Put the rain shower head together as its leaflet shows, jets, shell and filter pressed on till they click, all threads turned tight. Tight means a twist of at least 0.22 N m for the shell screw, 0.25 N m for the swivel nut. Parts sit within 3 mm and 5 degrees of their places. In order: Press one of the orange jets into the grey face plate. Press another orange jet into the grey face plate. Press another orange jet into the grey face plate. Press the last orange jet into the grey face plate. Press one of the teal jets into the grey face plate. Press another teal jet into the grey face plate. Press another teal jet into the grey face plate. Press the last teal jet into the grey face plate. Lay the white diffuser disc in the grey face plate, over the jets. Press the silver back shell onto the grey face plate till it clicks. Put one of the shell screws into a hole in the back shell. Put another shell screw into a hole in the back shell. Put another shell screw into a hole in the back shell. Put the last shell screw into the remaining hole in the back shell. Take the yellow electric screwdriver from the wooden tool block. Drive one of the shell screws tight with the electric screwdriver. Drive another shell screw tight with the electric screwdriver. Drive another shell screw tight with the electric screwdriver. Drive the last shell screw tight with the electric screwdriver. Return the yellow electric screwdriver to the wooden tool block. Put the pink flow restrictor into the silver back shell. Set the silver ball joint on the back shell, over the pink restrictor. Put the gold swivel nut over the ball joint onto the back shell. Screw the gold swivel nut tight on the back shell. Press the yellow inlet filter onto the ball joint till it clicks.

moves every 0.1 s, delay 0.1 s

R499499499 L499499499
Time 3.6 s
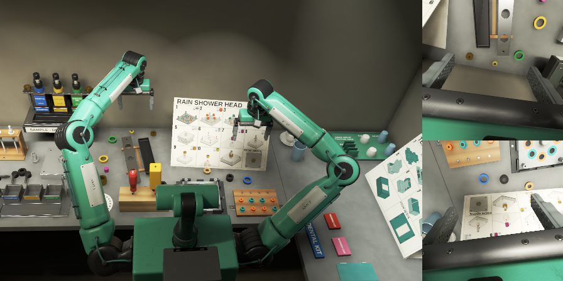C544 R565759527499600500401499489110e633734471 L451766567500600500401500488110e415732484

B497496494
B489488479
B480478462
B475472453
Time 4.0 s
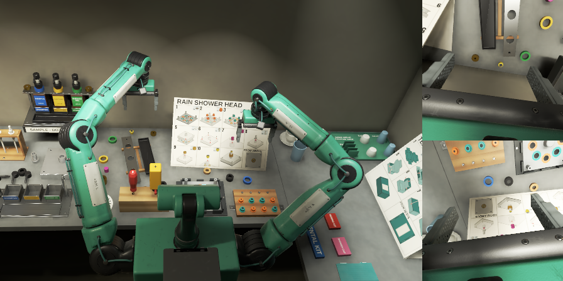C544 R575759520500600499400500495110e641734460 L464767567501600500400501494110e425732485

B476473454
B482480465
B492491484
hold
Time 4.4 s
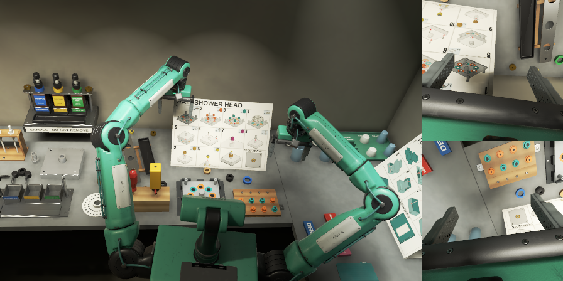C544 R597759505499600500400499505110e654733440 L492765563499600501400499504110e442732487

hold
hold
hold
hold
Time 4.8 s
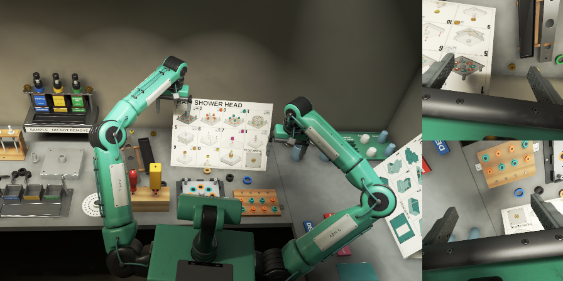C544 R596759506499600500400499505110e654734440 L490766564500600500400500504110e442732487

hold
hold
hold
hold
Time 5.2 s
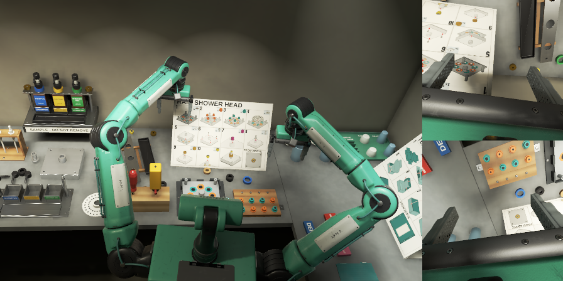C544 R596759506499600500400499505110e654734440 L490766564500600500400500504110e442732487

hold
R499495499e499496502 L499495499e501497502
R499487499e499488502 L499487499e501489502
R499479499e499481502 L499479499e502482502
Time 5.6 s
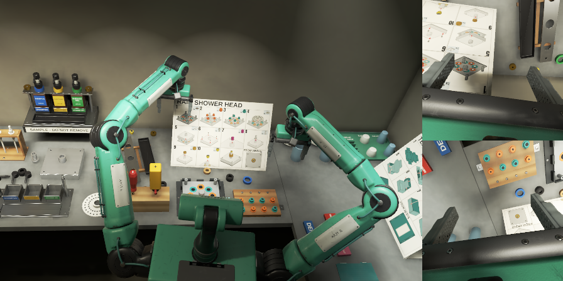C544 R596756506499600500400499505110e654731440 L490764564500600500400500504110e442730487

R499474498e498478502 L500474498e503480502
R500473498e498478502 L500473498e503480503
R500476499e499478502 L499476499e502481503
R499478499e499479502 L499479499e501480502
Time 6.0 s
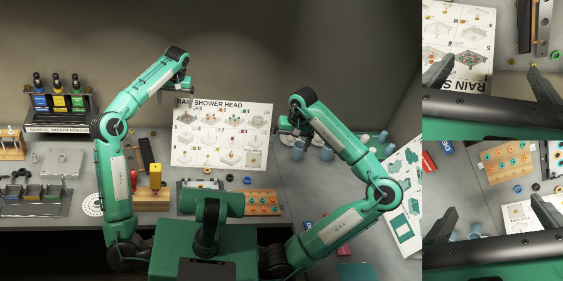C544 R596746506499600500400499505110e654722440 L490753564500600500400500504110e442721487

R499479499e499479502 L499479499e501480502
R499479499e499479502 L499479499e501481502
R500481499e500480502 L499482499e500481502
R499488499e501484501 L499489499e499485502
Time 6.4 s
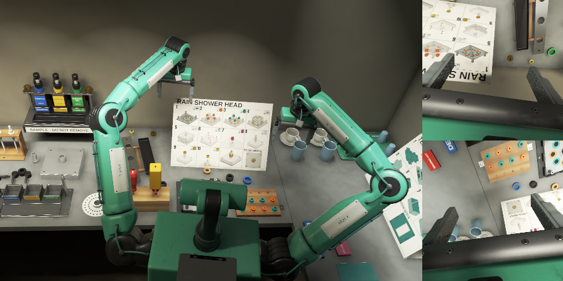C544 R596737506499600500400499505110e654713440 L490744564500600500400500504110e442712487

R499496499
hold
hold
hold
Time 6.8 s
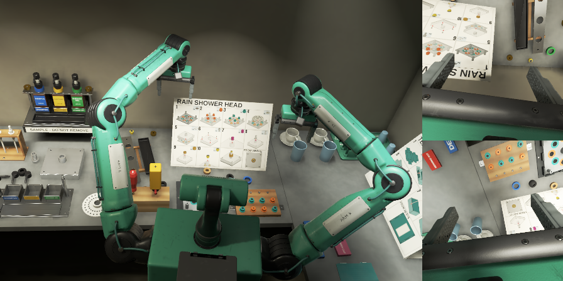C544 R596736506499600500400499505110e654711440 L490744564500600500400500504110e442710487

hold
R492517497500500500460e506511512
R484536497500500500460e510517518
R481546498500500500460e510520523
R480547497500500500460
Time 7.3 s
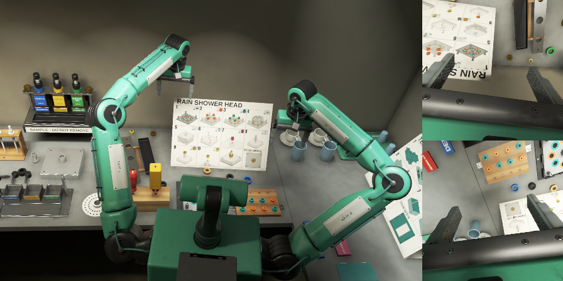C544 R591746506500600500400500505078e658717446 L490744564500600500400500504110e442710487

R479549496500500500460 L499499498
R478549496501500500480e498506515
R478549496e495504516
R479549496e493504518
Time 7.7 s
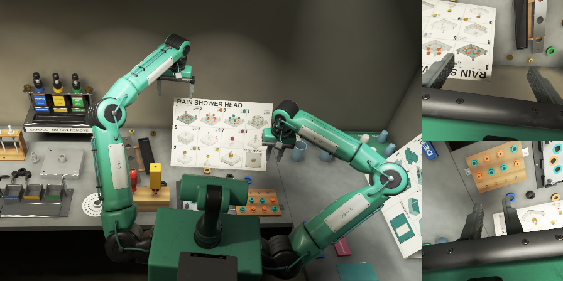C544 R582768505500600500400500505029e658720453 L490743564500600500400500504110e442709487

R479549497e491504521
R479549497e488503523
R479549497e486504524
R480550497e484505527
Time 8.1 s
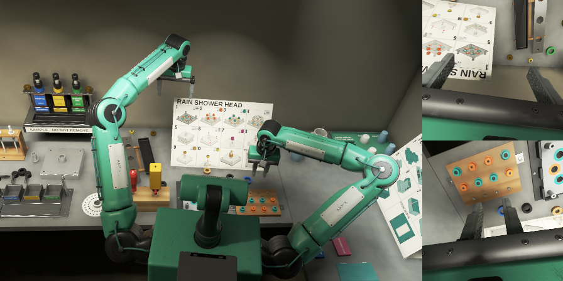C544 R574790505500600500400500505029e653721462 L490744564500600500400500504110e442709487

R481549497e482506529
R482547497e480506529
R486542497e482508525
R491532498e487508519
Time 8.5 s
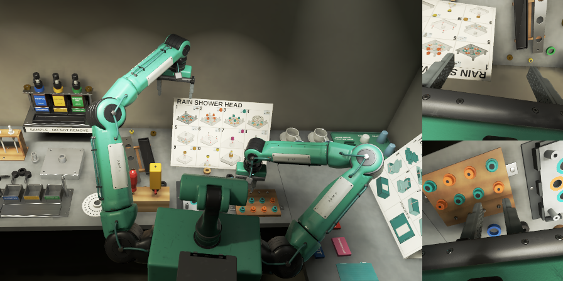C544 R566811504500600500400500505029e646724474 L490744564500600500400500504110e442709487

R496516499
R499504499
hold
hold
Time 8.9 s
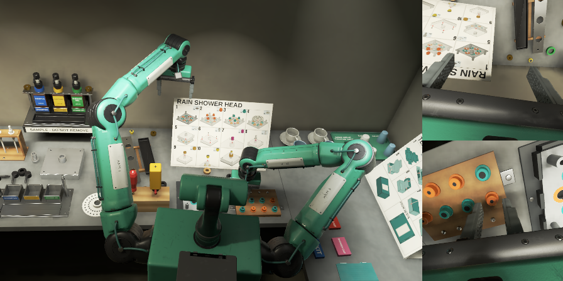C544 R564818504500600500400500505029e644725476 L490743564500600500400500504110e442709487

hold
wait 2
R500498498
hold
R499499499
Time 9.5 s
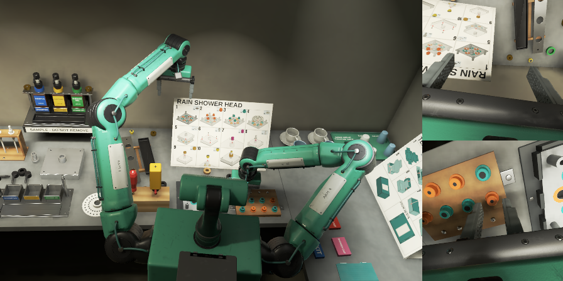C544 R564817504500600500400500505029e644725476 L490744564500600500400500504110e442710487

hold
hold
R501511500
R501522500
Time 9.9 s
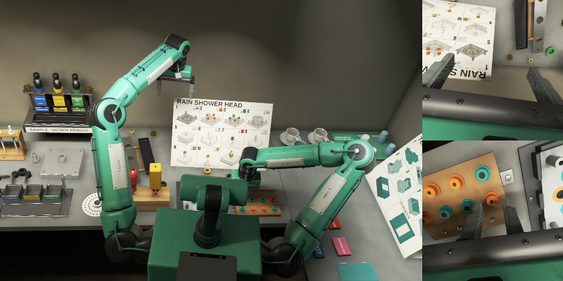C544 R564818504500600501400500505029e644725477 L490744564500600500400500504110e442710487

R501518500
hold
R500500499
R500499498500500500471
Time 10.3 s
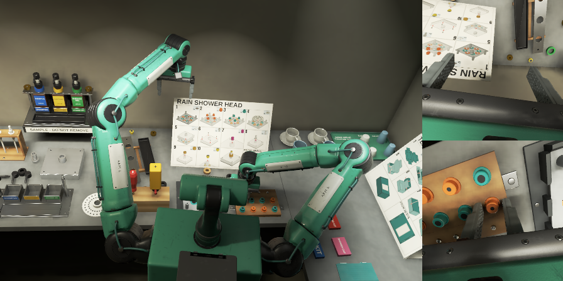C544 R564824505500600500400500505029e644727479 L490744564500600500400500504110e442710487

hold
hold
hold
R499497500
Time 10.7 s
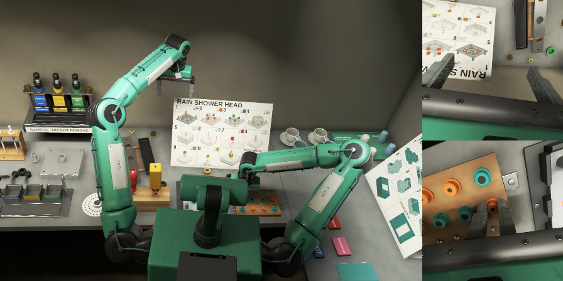C544 R564824504500600500400500505016e644728479 L490744564500600500400500504110e442710487

R499484499e500493494
R498471499e501488489
R487467500e493486494
R475471501e480487504
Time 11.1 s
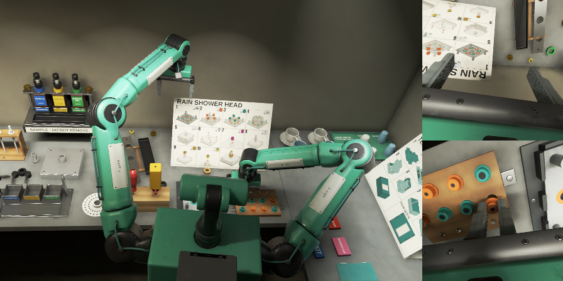C544 R564816505500600500400500505016e643723476 L490743564500600500400500504110e441709487

R463483503e466489514
R456495504e458492521
R453503504e454496524
R456508504e456500522
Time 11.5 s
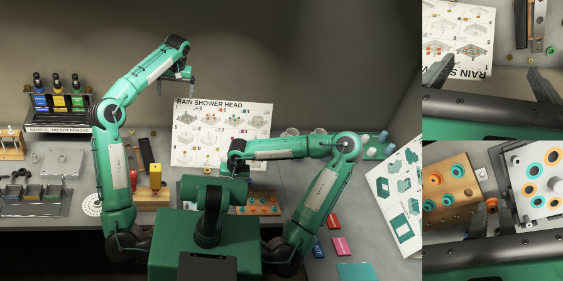C544 R547810507501600500400501505016e627719484 L490744564500600500400500504110e441709487

R468513502
R481515500
R492510500
hold
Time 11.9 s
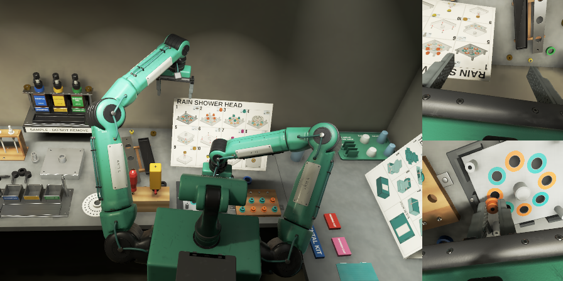C544 R535816509500600500400500505016e616720490 L490744564500600500400500504110e442710487

hold
hold
hold
hold
R501506499
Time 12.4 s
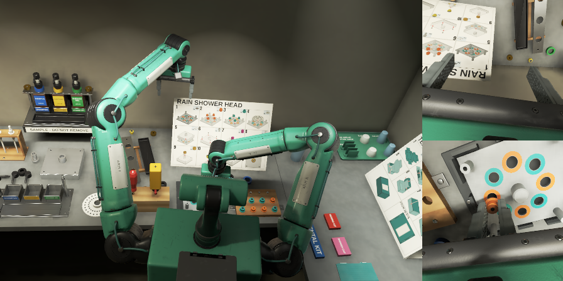C544 R535816509500600500400500505016e616720490 L490744564500600500400500504110e442710487

R501513499
R500514499
R500511499
R501509499
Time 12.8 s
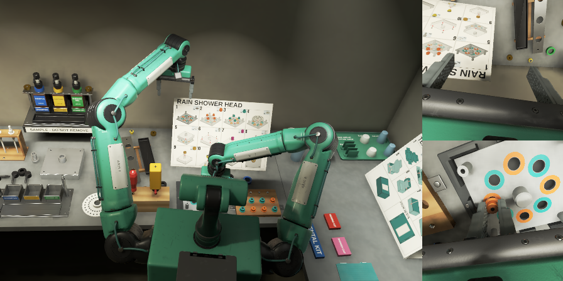C544 R535821509500600500400500505016e615722492 L490744564500600500400500504110e442710487

R501510499e495503504
R500512499
R500512499
hold
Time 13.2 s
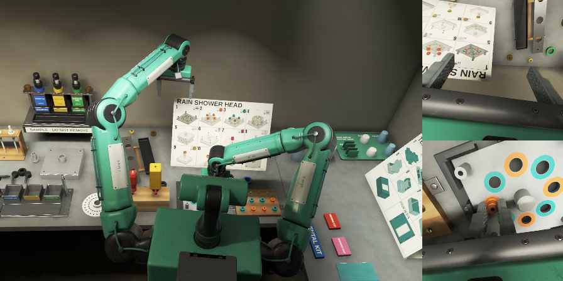C544 R535823509500600501400500505016e614722493 L490743564500600500400500504110e441709487

hold
R500506499
R500501499
R500500499
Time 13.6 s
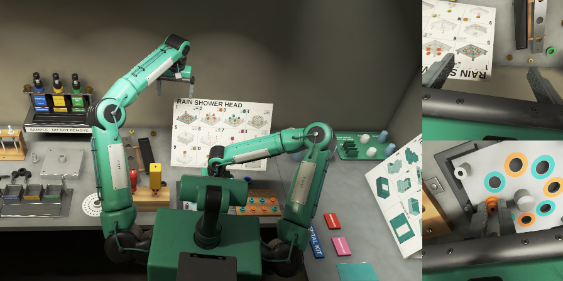C544 R535823509500600500400500505016e615723493 L490744564500600500400500504110e442710487

R500499499500500500510
R500499499500500500507
R500496499
R502482498
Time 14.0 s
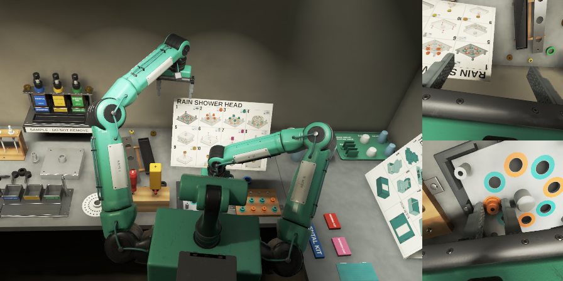C544 R535823509500600500400500505023e615722492 L490743564500600500400500504110e441709487

R507468497e514489486
R520464493
R532469489500500500506
R542479486e545498475
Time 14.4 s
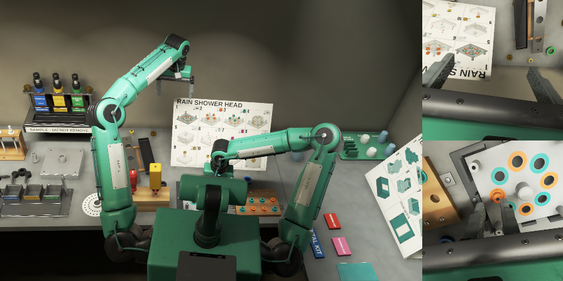C544 R541811507500600500400500505023e626718484 L490743564500600500400500504110e441709487

R548489485e548503473
R550497484e548509473
R549503484e547514473
R547511485e543518475
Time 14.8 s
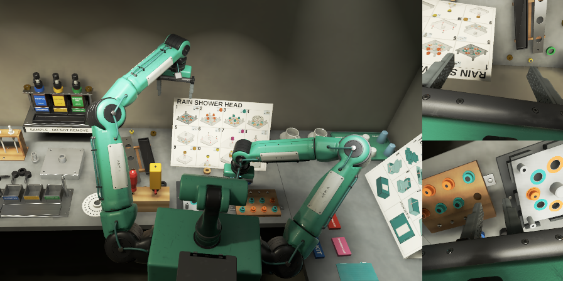C544 R561807500499600500400499505029e646721470 L490744564500600500400500504110e441709487

R542519487
R528524491
R514524494e512519504
R504515497e504512507
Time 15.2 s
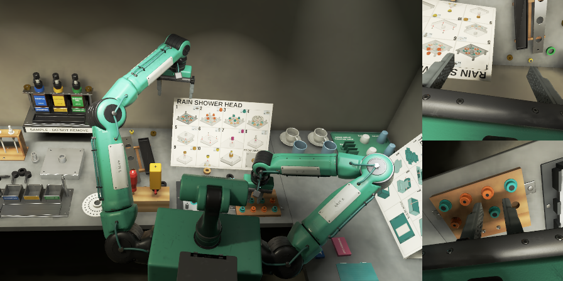C544 R576815495499600500400499505029e658730465 L491743564500600500400500504110e442709487

R500505499
R499500499
hold
hold
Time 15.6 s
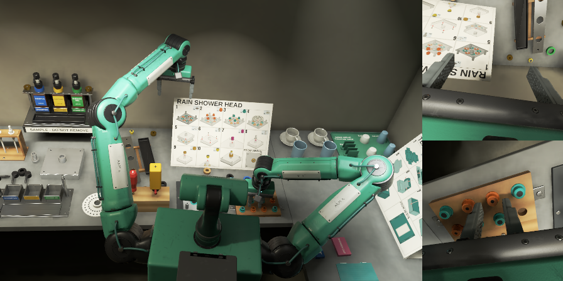C544 R576818494500600500400500505029e659731466 L490743564500600500400500504110e442709487

hold
R500509500
R500518500e501514512
R500515499e503517512
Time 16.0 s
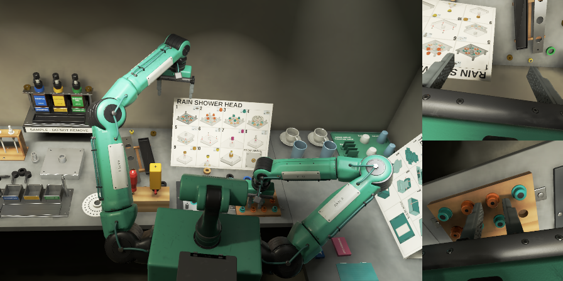C544 R576822494500600500400500505029e659733468 L490743564500600500400500504110e442709487

R500506499e504513507
Re502507503
hold
hold
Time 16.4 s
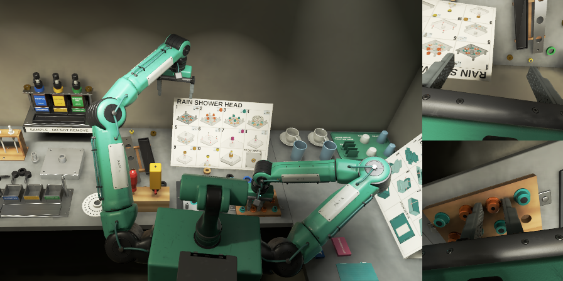C544 R576824494500600500400500505029e660737470 L490743564500600500400500504110e442709487

R499499500500500500471
hold
R500500499
hold
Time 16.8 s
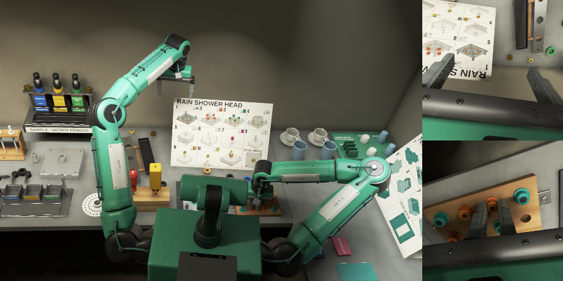C544 R576824494500600500400500505016e660737470 L490743564500600500400500504110e442709487

R500497499
R500484499
R497470499
R486464499e489481497
R473468498e475475507
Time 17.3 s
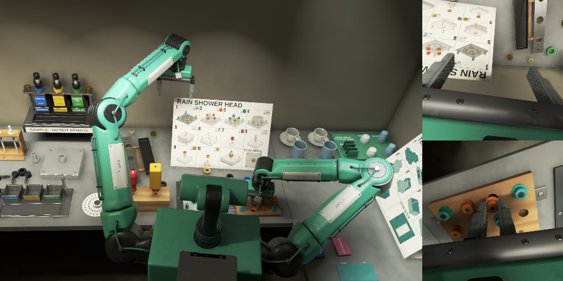C544 R576816494500600500400500505016e659732467 L490743564500600500400500504110e441709487

R460479499e463475519
R453489500e456479526
R450495500e452483528
R450498499e451487526
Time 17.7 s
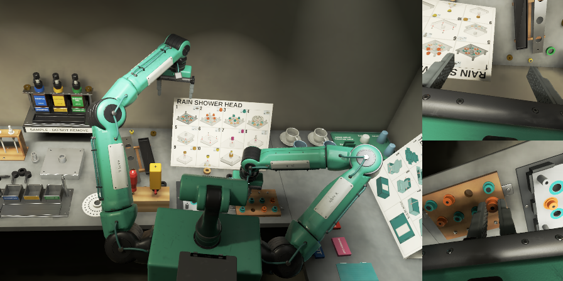C544 R558808495501600500400501505016e641722477 L490744564500600500400500504110e442709487

R450501498e450490524
R451503499e450493523
R452508499e450497522
R456514500e452501520
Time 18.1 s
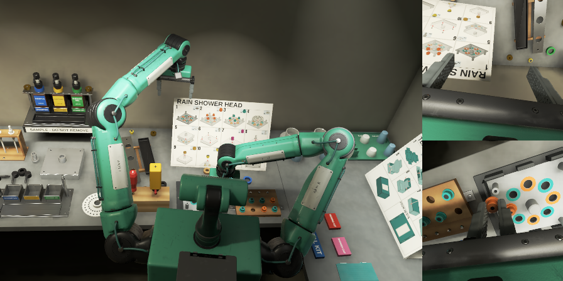C544 R537808496501600500400501505016e619718487 L490743564500600500400500504110e442709487

R469518500
R482519499
R493513499
hold
